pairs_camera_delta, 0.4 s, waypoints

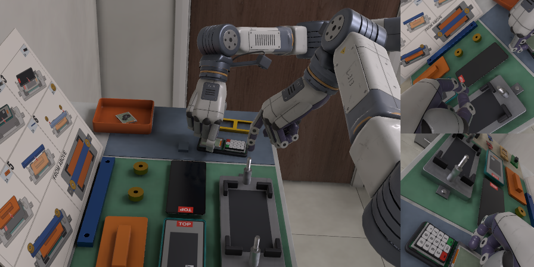R 25 23 1119, -5 83 55, -18 54 -83, 22, tips 17 21 107, 18 71 108, 6 45 63, -10 43 56, -22 42 51. L 150 24 887, 14 82 55, 99 -11 -9, 0, tips 33 -78 95, 29 -110 121, 5 -40 64, -10 -38 59, -22 -38 54. Camera 1497, 5 -83 -55

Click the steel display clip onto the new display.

R: position x=-1 y=+10 z=+7 rotation rx=+0.1 ry=+0.0 rz=-0.1 grip=-15 thumb thumb_x=+1 thumb_y=+17 thumb_z=-6 index index_x=+2 index_y=-16 index_z=-7 middle middle_x=+0 middle_y=-1 middle_z=+0 ring ring_x=+0 ring_y=+0 ring_z=+0 little little_x=+1 little_y=+0 little_z=+0 | L: position x=+0 y=+0 z=+0 index index_x=+0 index_y=+0 index_z=+0 middle middle_x=+0 middle_y=+0 middle_z=+0 ring ring_x=+0 ring_y=+0 ring_z=+0 little little_x=+0 little_y=+0 little_z=+0
